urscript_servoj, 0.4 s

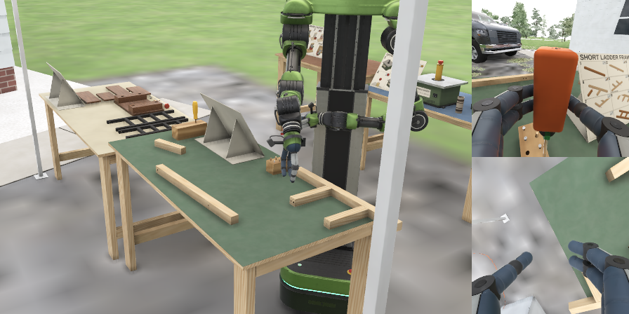R joints -6 56 47 12 -58 160, 847 -117 1083, 13 0 -99, -91 -40 -12, 49, tips 0 -34 145, 12 33 147, -12 33 146. L joints -79 -25 119 72 -31 22, 140 -226 1029, 36 -92 -13, -93 -37 0, 35, tips 0 27 145, 12 -26 146, -12 -25 146. Torso joints 688. Base. Camera 2466 94 1815, -90 -22 -38, -24 97 0
servoj([-0.1113, 0.9849, 0.8200, 0.2143, -1.0080, 2.7877]) # right
rq_move(156) # right
set_thumb([0.000, -0.034, 0.145]) # right
set_index([0.012, 0.033, 0.147]) # right
set_middle([-0.012, 0.033, 0.146]) # right
servoj([-1.3797, -0.4377, 2.0749, 1.2504, -0.5441, 0.3921]) # left
rq_move(184) # left
set_thumb([0.000, 0.027, 0.145]) # left
set_index([0.012, -0.026, 0.146]) # left
set_middle([-0.012, -0.025, 0.146]) # left
set_torso([0.688])
set_base([0.000, 0.000, 0.0000])

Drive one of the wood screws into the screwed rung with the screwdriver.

set_thumb([0.000, -0.034, 0.146]) # right
set_index([0.012, 0.033, 0.146]) # right
servoj([-1.3804, -0.4351, 2.0280, 1.3340, -0.5289, 0.2951]) # left
rq_move(214) # left
set_thumb([0.000, -0.009, 0.128]) # left
set_index([0.012, 0.003, 0.136]) # left
set_middle([-0.012, 0.003, 0.134]) # left
set_base([0.000, 0.000, 0.0002])
